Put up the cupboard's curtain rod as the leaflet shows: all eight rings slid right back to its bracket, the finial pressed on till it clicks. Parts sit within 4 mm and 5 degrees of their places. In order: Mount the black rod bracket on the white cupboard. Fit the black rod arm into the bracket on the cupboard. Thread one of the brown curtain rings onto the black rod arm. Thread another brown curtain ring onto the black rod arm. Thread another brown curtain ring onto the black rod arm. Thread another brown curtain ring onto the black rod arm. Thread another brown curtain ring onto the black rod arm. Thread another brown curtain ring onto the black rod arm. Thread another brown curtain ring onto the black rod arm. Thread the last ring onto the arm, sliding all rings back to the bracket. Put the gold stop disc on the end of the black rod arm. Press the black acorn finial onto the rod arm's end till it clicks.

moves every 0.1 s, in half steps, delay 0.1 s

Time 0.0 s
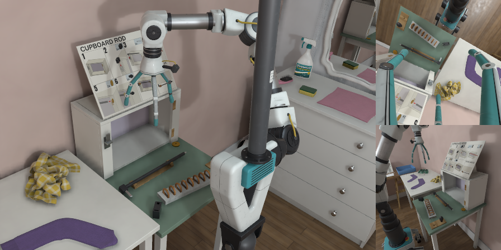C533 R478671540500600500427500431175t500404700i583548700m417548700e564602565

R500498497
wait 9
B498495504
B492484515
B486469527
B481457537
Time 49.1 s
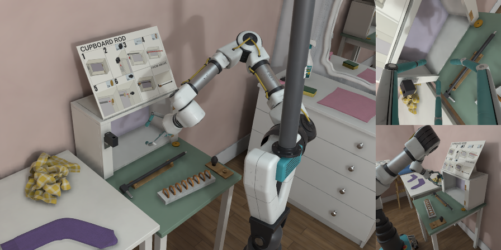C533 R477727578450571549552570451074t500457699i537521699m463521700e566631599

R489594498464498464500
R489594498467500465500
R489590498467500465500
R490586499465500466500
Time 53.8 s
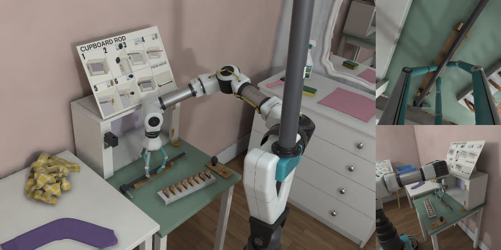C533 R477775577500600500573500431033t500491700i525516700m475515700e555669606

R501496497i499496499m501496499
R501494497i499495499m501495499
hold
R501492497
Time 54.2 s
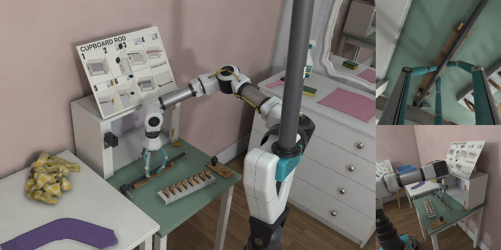C533 R477775577500600500573500431033t500491699i525515699m475515699e555670606

R501492497502500499500
R501486497
R501476497
R501464497
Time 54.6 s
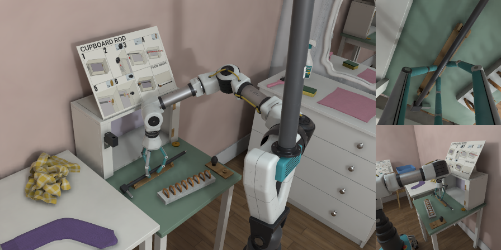C533 R477774577500600500573500431032t500491700i525514699m475514699e554669605

R501456497
R501460497
R501472497
hold
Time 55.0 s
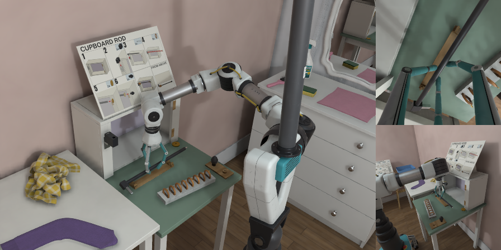C533 R477769576500600500573500431032t500491700i525514699m475514699e555666606

hold
hold
hold
R501472497501500502500
R502444499503500505500
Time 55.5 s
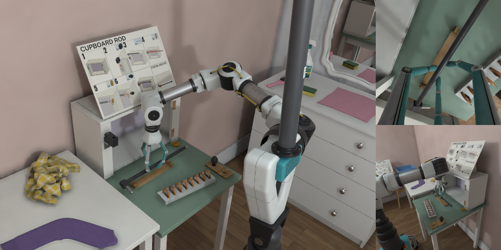C533 R477768576500600500573500431032t500491700i525514699m475514699e555665606

R503410498513500515500
R507390496523498523500
R508378494530498530500
R510374493532500534500e553398496
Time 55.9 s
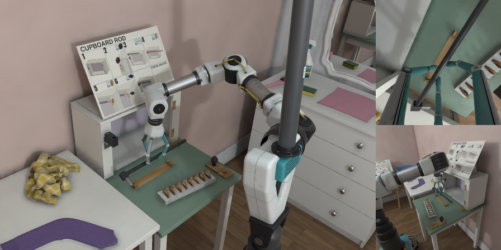C533 R477755577492599508573511432032t500491700i525514699m475514699e559658606

R510372493533500535500e553396489
R508370494533500535500
R508370494533500535500
R508372494533500535500
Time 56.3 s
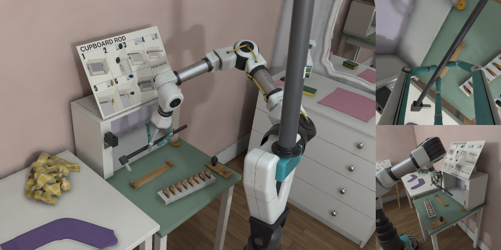C533 R477735578473593525568537437032t500491700i525514699m475514699e567642605

R509372496535500537500
R508376497535500537500e544426473
R504386499535500537500e539432472
R498404504533500535500e526444470
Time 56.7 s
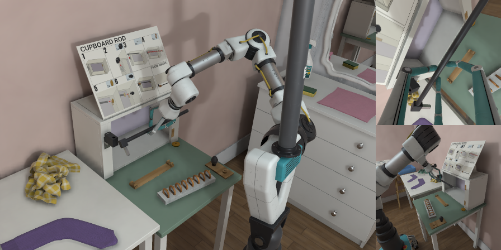C533 R477714579455579541558561446032t500491700i525514699m475515699e574629601

R488432511535500534500
R479458519536500536500
R472484526536500536500
R465500531535498537500
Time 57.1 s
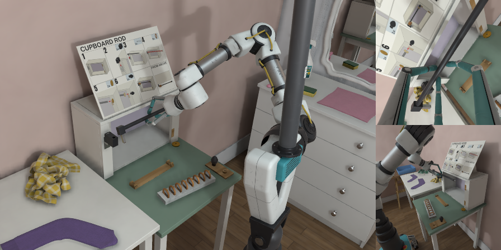C533 R474703582442560554544580459032t500491699i525514699m475515699e577621596

R462512533535498537500e443522487
R461516531533498535500e436530488
R470512520525500527500e448526491
R484506508e469520497
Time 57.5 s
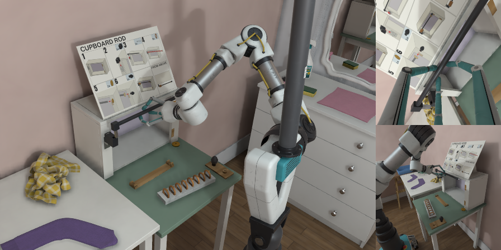C533 R467704589432537563528593475032t500491699i525514699m475515699e569623594

Re488508501
hold
hold
hold
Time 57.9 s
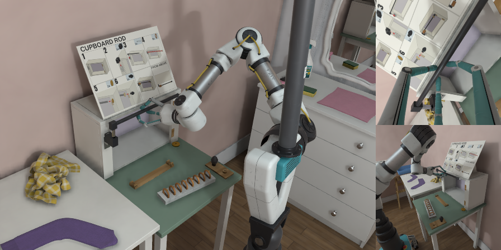C533 R466704590430532564523595479032t500491699i525514699m475515699e565625593

R502502499498500501500
R504506502497502502500
R504506502
hold
hold
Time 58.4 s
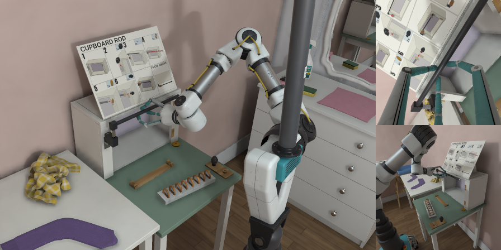C533 R466705590430532564523595478032t500491699i525514699m475515699e565626594

hold
R502500496499500498500
R502502496
R502506496
R501512497499500498500
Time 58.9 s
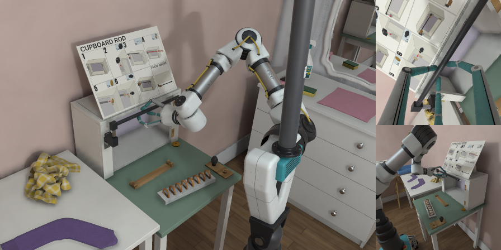C533 R467705590431533564523595477032t500491699i525514699m475515699e565626594

R499522496501500497500
R499528496504500495500e477516494
R499532496506500494500e476512492
R499530496506500494500i500498500m500502501
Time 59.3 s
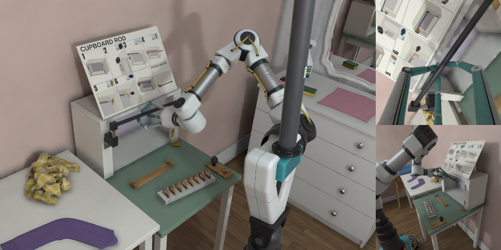C533 R467709590431533564524594477032t500491699i525516699m475513699e563628594

R499528496506500494500i502496501m501505502
R501526497507500496500i502493501m500504501
R501518497507500496500m500500499
Ri499491499m500498499
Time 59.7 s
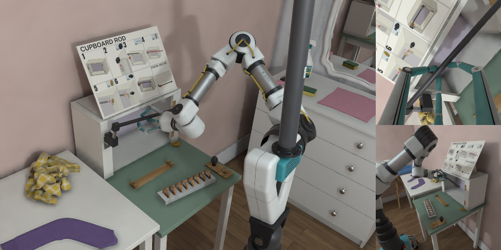C533 R467714590432534565527594479033t500492699i526518700m475516700e559629593

R499502496502500499500i498493498
Ri498495498
Ri498498498
Ri499501499
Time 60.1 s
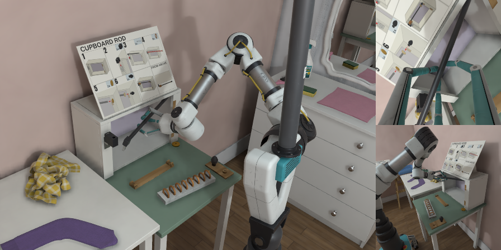C533 R466715590432533566528594481028t500495698i525511699m475515699e558630593

R502496496i500504500
Ri501504501
hold
Ri502499502m499498501
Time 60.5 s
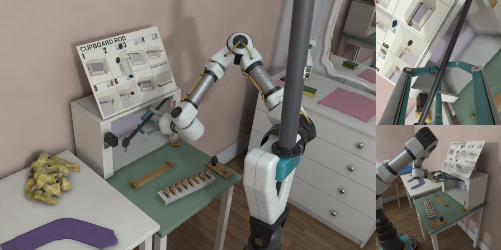C533 R467715590432533566528594481030t500495698i525517699m475515699e558630593

R501498494i502495501
R504500488500502500500i501492500m499497501
R511500481498506497500i499491498m500497500
R517498474495510496500m501498499
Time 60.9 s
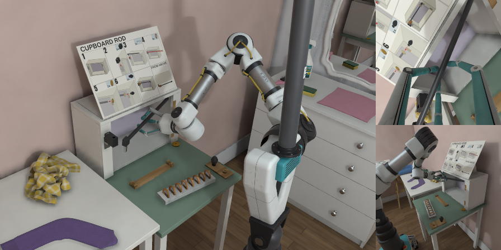C533 R467715590433533566528594481030t500495698i527515701m474514700e558630593

R518492473495512496500
R516486477494514494500t500501500i499504500m501502499e491492487
R509476484491518494500t500503499i499507500m500504499e495486486
R502466492490520492500i499508500m500503499
